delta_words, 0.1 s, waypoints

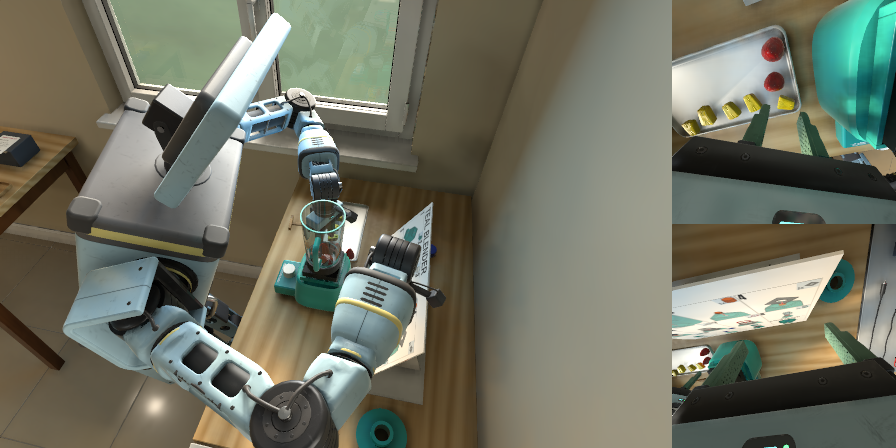R 110 754 426, 1 100 1, -15 1 -99, 108. L -21 937 804, 0 100 0, -64 1 -77, 39. Base. Camera 1005, 1 74 68, 100 -1 0

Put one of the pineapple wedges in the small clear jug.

R right 0 tipaway 0 L right 0 tipaway 0 B499500500
